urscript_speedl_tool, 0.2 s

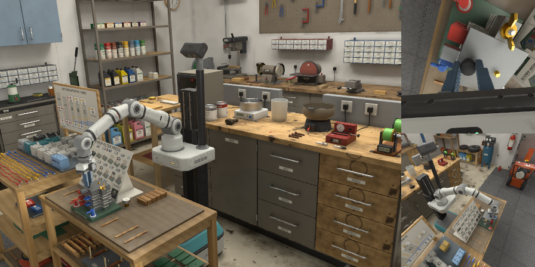R -622 776 1751, 0 100 1, 28 -1 96, 24. Base. Camera 954, -1 29 96, 100 5 0

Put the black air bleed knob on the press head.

speedl(in_tool([0.002, 0.001, 0.000, 0.00, 0.00, 2.03]), a=5)
rq_move(254)
set_base([0.000, 0.000, 0.00])
